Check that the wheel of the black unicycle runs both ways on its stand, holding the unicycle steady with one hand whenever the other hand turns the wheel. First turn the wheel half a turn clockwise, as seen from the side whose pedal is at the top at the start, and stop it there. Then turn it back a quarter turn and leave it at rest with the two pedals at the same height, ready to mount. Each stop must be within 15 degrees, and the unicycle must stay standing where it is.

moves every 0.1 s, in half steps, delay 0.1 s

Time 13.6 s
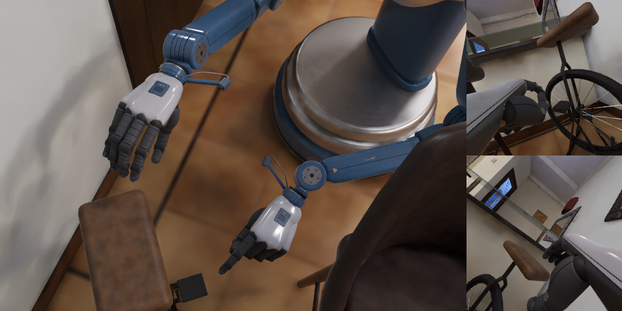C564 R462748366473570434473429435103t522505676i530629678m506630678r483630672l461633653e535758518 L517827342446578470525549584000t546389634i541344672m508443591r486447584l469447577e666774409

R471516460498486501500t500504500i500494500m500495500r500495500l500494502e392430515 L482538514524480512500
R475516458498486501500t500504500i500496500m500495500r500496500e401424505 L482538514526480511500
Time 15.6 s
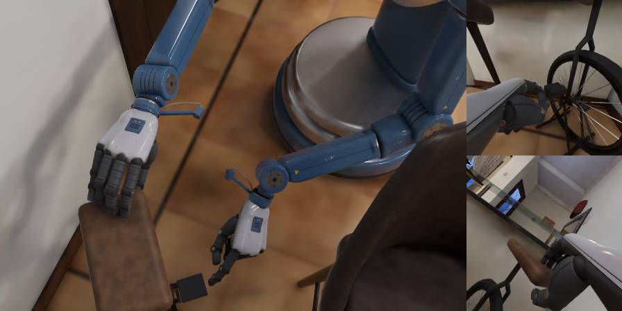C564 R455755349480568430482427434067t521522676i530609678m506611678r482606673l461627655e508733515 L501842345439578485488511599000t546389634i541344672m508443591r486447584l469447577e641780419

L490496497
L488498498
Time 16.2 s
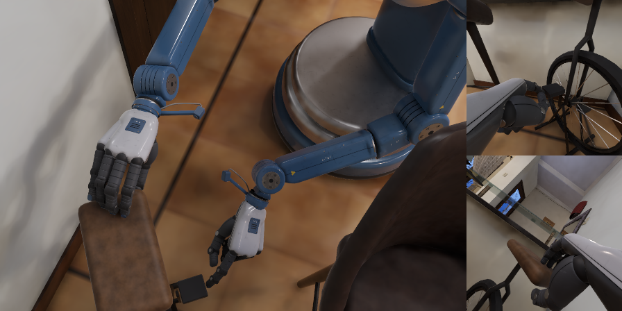C564 R455755349480567429482426435065t521523676i530609678m506611678r482606673l461628655e508733515 L501842345439578484488511599000t546389634i541344672m508443591r486447584l469447577e639780419

hold
hold
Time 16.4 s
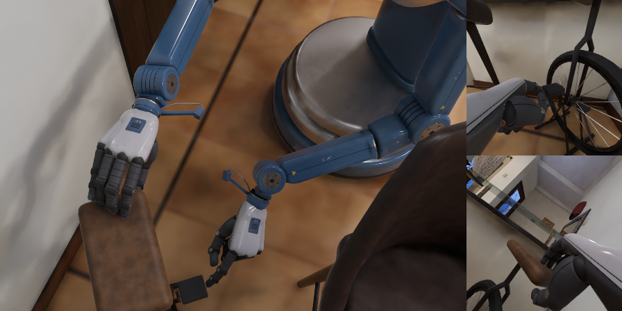C564 R455755349480567429482426435065t521523676i530609678m506611678r482606673l461628655e508733515 L500842345439578484488511599000t546389634i541344672m508443591r486447584l469447577e639780419

hold
hold
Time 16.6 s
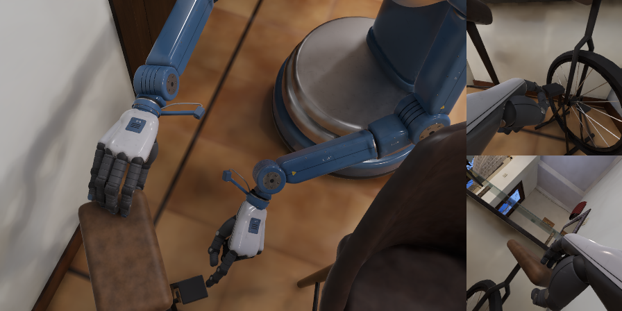C564 R455755349480567429482426435065t521523676i530609678m506611678r482606673l461628655e508733516 L500842345439578484488511599000t546389634i541344672m508443591r486447584l469447577e639780419

L497496503
L492496507
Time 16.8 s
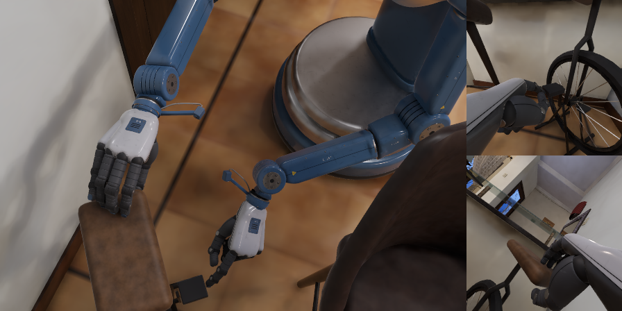C564 R455755349480567429482426435065t521523676i530609678m506611678r482606673l461628655e508733516 L500842345439578484488511599000t546389634i541344672m508443591r486447584l469447577e639780419

L489498515
L486498523500500500500
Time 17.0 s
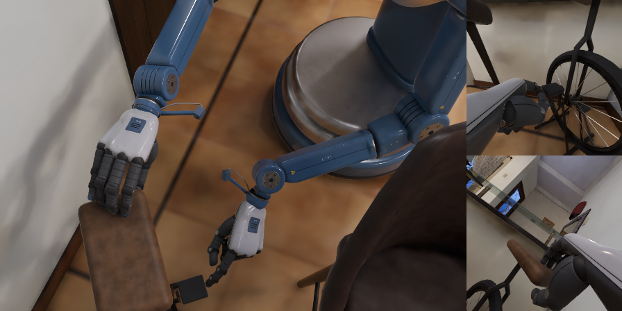C564 R455755349480567429482426435065t521523676i530609678m506611678r482606673l461628655e508733516 L499842346439578484488511599000t546389634i539342671m508443591r486447584l469447577e638780420

L485500532502500499500i502503502
L484504541502500499500
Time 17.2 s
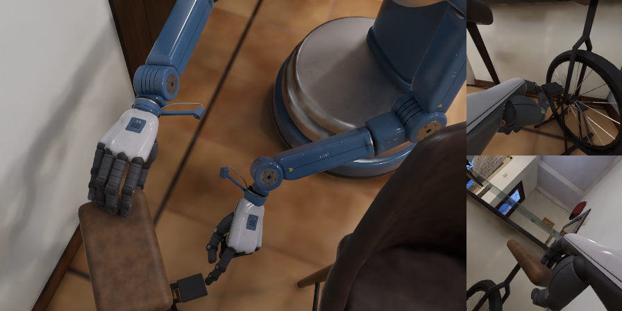C564 R455755349480567429482426435065t521523676i530609678m506611678r482606673l461628655e508733515 L498842348439578484487510599000t546389634i539341671m508443591r486447584l469447577e637780422

L483510548503500501500i503505502
L480518551503498501500i503506502
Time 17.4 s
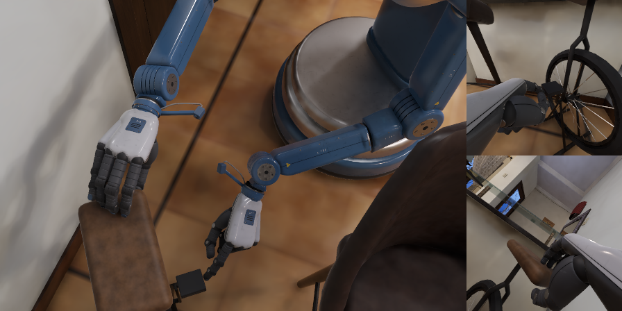C564 R455755349480567429482426435065t521523676i530609678m506611678r482606673l461628655e508733516 L497843353439578484486510599000t546389634i540341672m508443591r486447584l469447577e636781425

L480524551504498500500
L481530549
